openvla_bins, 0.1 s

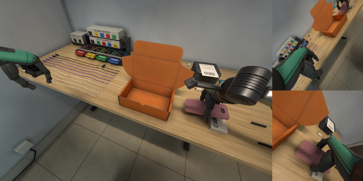R 275 66 421, 11 75 66, 38 -64 67, 65, tips 15 5 125, 24 85 125, 6 85 125, -10 41 57, -22 41 52. L -328 -25 362, 1 70 71, -74 48 -47, 18, tips 15 -24 124, 15 -71 126, 6 -43 74, -10 -41 66, -22 -39 60. Base. Head 0 31. Camera 1197, 0 -71 -71

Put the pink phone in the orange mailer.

127 127 126 128 128 128 133 128 128 128 128 128 128 128 128 128 128 128 128 128 128 128 128 128 128 128 128 128 48 128 128 128 128 128 128 128 128 128 128 128 128 128 128 128 128 128 128 128 128
